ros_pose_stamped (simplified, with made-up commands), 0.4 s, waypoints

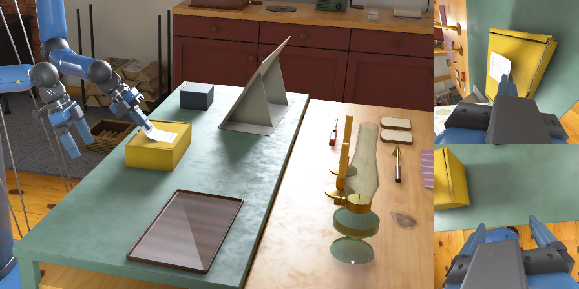R 352 -239 118, 42 0 -91, 0 -100 0, 94. L 479 -11 102, 67 -3 -74, -74 3 -67, 0. Base. Camera 981 -1729 819, -14 91 -40, 99 17 3
right_pose: {position: {x: 0.3523, y: -0.2393, z: 0.1183}, orientation: {x: -0.976, y: 0.000, z: -0.217, w: 0.001}}
right_gripper: {position: 0.0935}
left_pose: {position: {x: 0.4787, y: -0.0114, z: 0.1023}, orientation: {x: -0.645, y: 0.674, z: -0.258, w: 0.250}}
left_gripper: {position: 0.0002}
base: {forward: 0.0000, left: 0.0000, turn_left: 0.000}

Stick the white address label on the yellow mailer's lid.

right_pose: {position: {x: 0.3523, y: -0.2391, z: 0.1183}, orientation: {x: -0.976, y: -0.001, z: -0.216, w: 0.000}}
left_pose: {position: {x: 0.4778, y: -0.0114, z: 0.0930}, orientation: {x: -0.648, y: 0.671, z: -0.257, w: 0.251}}
left_gripper: {position: 0.0132}
base: {forward: 0.0002, left: 0.0000, turn_left: 0.000}
